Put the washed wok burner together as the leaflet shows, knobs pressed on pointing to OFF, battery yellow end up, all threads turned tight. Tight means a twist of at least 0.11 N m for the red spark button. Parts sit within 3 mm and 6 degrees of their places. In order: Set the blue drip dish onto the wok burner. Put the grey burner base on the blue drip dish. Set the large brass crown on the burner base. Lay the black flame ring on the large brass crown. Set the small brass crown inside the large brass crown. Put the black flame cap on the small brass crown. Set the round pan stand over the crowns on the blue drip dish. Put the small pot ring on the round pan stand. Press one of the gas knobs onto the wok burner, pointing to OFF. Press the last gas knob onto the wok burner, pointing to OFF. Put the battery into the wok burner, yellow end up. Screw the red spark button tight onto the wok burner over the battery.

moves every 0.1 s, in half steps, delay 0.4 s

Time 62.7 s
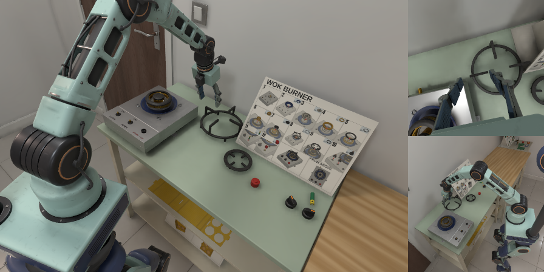C544 R518657471518596523578501438076e459543397

R504526499498502500500
R506550499
R506556501500500500500
R502544500502500498460
R500526500500500498460
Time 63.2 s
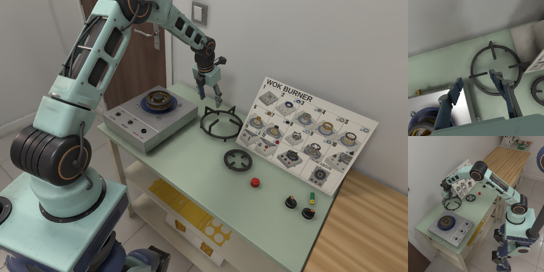C544 R518658471518596523578500438076e459545398

R498510502500500500460
R500500500500500500460
R500500500500500500490
R500500500500500500490
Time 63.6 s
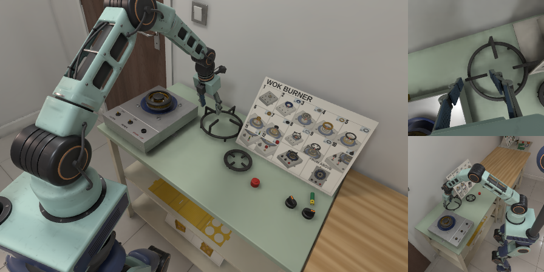C544 R519669471519596523578500437073e461549401

R500500500500500500490
hold
hold
R500474500
